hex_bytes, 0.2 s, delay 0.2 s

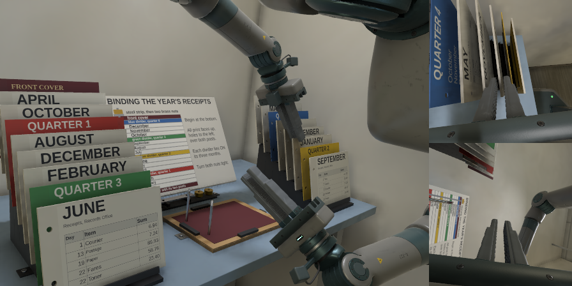R 97 219 721, -72 -56 42, 39 -82 -42, 13. L 255 183 1029, 49 86 16, 66 -24 -71, 14. Base. Camera 383, 2 21 98, 100 -10 0

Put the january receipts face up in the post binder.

800800800800800800E567FB7FD804800800800E44800800800
